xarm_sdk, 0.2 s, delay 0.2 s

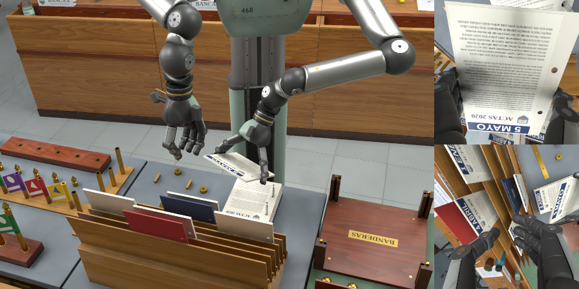R 635 -255 421, 11 -4 -99, -76 64 -11, 22, tips 0 -20 145, 23 18 146, 0 19 146, -23 19 146. L 464 -113 206, 34 -48 -81, 64 75 -17, 126, tips 0 83 140, 23 -80 143, 0 -80 143, -23 -80 143. Base. Camera 1560 -166 1165, -78 -1 -62, 4 100 -6
right.set_servo_cartesian([634.5, -255.5, 421.1, -173.6, 2.3, -129.6])
right.set_gripper_position(145)
right.move_thumb(0.0, -20.2, 144.6)
right.move_index(23.0, 18.4, 146.1)
right.move_middle(0.0, 19.0, 146.4)
right.move_ring(-23.0, 19.0, 146.5)
left.set_servo_cartesian([464.3, -113.4, 206.3, -167.9, 33.9, 146.2])
left.set_gripper_position(850)
left.move_thumb(0.0, 83.4, 139.8)
left.move_index(23.0, -79.8, 142.8)
left.move_middle(0.0, -80.2, 143.0)
left.move_ring(-23.0, -80.2, 143.0)
base.move(0.0, 0.0, 0.0)

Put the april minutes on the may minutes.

right.set_servo_cartesian([728.7, -306.9, 388.9, -163.8, 0.3, -114.3])
right.set_gripper_position(149)
right.move_thumb(0.0, -21.1, 143.8)
right.move_index(23.0, 18.5, 146.0)
right.move_middle(0.0, 19.2, 146.4)
right.move_ring(-23.0, 19.2, 146.4)
left.set_servo_cartesian([463.9, -93.9, 144.7, -174.1, 8.9, 154.3])
left.move_thumb(0.0, 66.1, 146.8)
left.move_index(23.0, -68.8, 146.8)
left.move_middle(0.0, -71.0, 147.0)
left.move_ring(-23.0, -71.0, 146.9)
base.move(-0.1, 0.1, 0.0)
